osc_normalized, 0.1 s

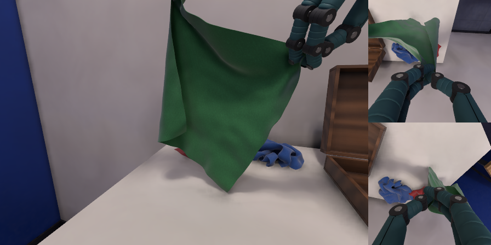R 489 -38 257, 17 40 -90, -64 74 21, 0, tips 0 -1 145, 12 -2 145, -12 6 149. L 511 163 371, 43 -1 -90, 2 100 0, 0, tips 0 -1 143, 12 0 146, -12 -1 147. Base. Head 20 14. Camera 196 32 227, 91 33 -25, 34 -94 0

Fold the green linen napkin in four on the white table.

[-0.011, -0.006, 0.021, -0.042, -0.003, 0.036, 1.00, 0.000, 0.000, 0.000, 0.000, 0.000, 0.000, 0.000, 0.000, 0.000, -0.020, 0.010, -0.014, -0.001, 0.018, -0.001, 1.00, 0.000, 0.000, 0.000, 0.000, 0.000, 0.000, 0.000, 0.000, 0.000, 0.000, 0.000, 0.000, 0.000, 0.000]
